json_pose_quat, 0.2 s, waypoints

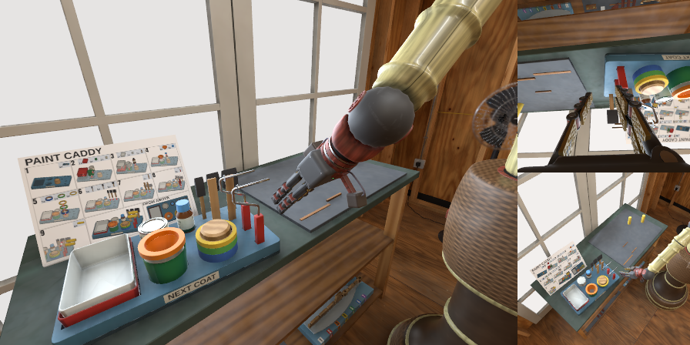R 388 598 1013, 66 -4 -75, 6 100 0, 48. Base. Camera 45 945 1278, 74 -55 -38, -61 -79 -4
{"arm": {"position": [0.388, 0.598, 1.013], "rotation": [0.355, 0.029, 0.934, -0.011], "gripper": 0.048}, "base": [0.000, 0.000, 0.000]}

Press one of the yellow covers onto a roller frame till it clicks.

{"arm": {"position": [0.383, 0.542, 1.015], "rotation": [0.272, 0.024, 0.962, -0.011]}}
